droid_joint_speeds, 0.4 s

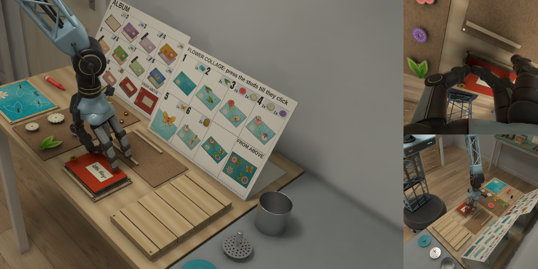R joints -22 65 -27 94 48 34 47, 754 36 875, 0 0 -100, 18 -98 0, 0, tips 0 -11 172, 30 95 176, 0 9 175, -30 95 176. Torso joints 702. Base. Camera 110 -757 1666, 67 45 -59, 61 -79 10

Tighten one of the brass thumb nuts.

[-0.25, 0.15, -0.38, -0.01, 0.46, 0.26, 1.48, 1.00, 0.000, 0.000, 0.000, 0.000, 0.000, 0.000, 0.000, 0.000, 0.000, 0.000, 0.000, 0.000, -0.001, 0.000, 0.000, 0.000]
